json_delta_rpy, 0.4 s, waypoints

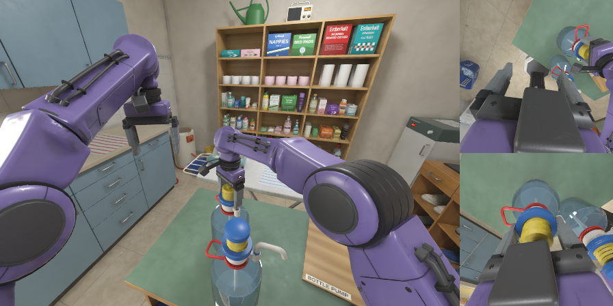R 598 -69 243, 1 -1 -100, -87 -50 0, 77. L 573 132 449, 0 0 -100, 0 -100 0, 94. Base. Camera 140 -11 640, 89 -11 -44, -12 -99 0

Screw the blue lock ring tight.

{"right": {"position": {"x": 0.0, "y": 1.0, "z": -8.3}, "rotation": {"roll": 0.2, "pitch": 0.0, "yaw": -44.5}, "grip": 0.70}, "left": {"position": {"x": 1.4, "y": -0.1, "z": -0.4}}, "base": {"forward": -0.1, "left": 0.0, "turn_left": 0.0}}
